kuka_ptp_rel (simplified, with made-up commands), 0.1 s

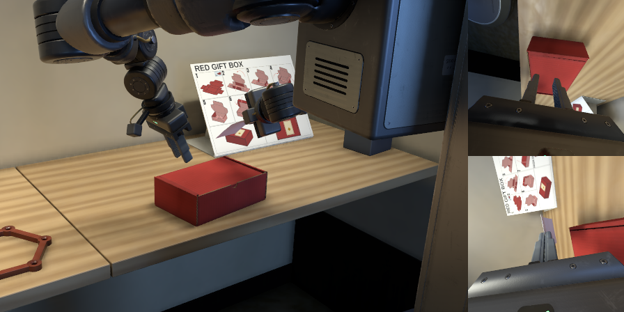R joints 65 13 -105 85 6 -79 1, 675 -63 202, 90 -12 -43, -44 -14 -89, 0. L joints 72 31 -89 79 -56 1 55, 593 153 163, 10 -43 -90, 98 19 2, 28. Torso joints 847. Base. Camera -523 616 590, 83 -44 -33, -46 -89 4

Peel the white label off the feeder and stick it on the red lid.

R: PTP_REL {A1 -0.49, A2 -2.50, A3 -0.76, A4 -0.84, A5 0.36, A6 -1.75, A7 0.41}
R: GRIP(0.0)
L: PTP_REL {A1 0.16, A2 -0.62, A3 0.11, A4 -1.08, A5 -0.14, A6 -0.28, A7 0.22}
